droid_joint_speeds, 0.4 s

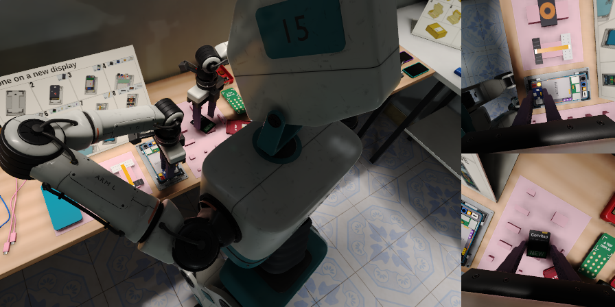R joints 106 35 -108 108 -80 78 -119, 427 -137 857, 0 0 -100, 15 -99 0, 65. L joints 118 26 -116 125 -78 67 -11, 336 91 862, 5 3 -100, 98 -21 4, 24. Torso joints 288. Base. Camera -91 364 1665, 35 -47 -81, -69 -71 12

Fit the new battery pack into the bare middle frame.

[0.00, 0.00, 0.00, 0.00, 0.00, 0.00, 0.00, 0.49, -0.04, -0.01, -0.03, 0.00, -0.05, -0.03, 0.02, 0.85, 0.000, 0.000, 0.000, 0.000]
